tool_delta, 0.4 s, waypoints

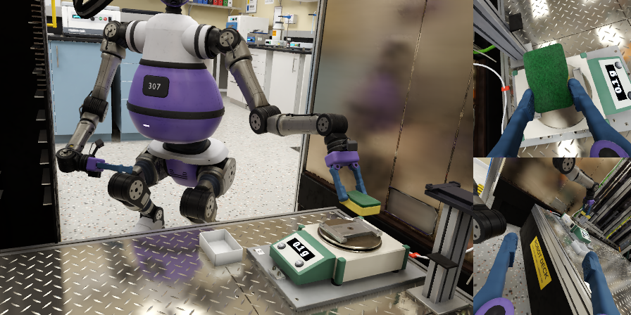R -368 472 1317, 99 7 -7, -5 -35 -94, 100. L 345 385 991, 25 79 -56, -91 0 -40, 49. Camera 598, 2 29 96, 100 -7 0

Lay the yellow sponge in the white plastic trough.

R500500500 L498499489500499500498
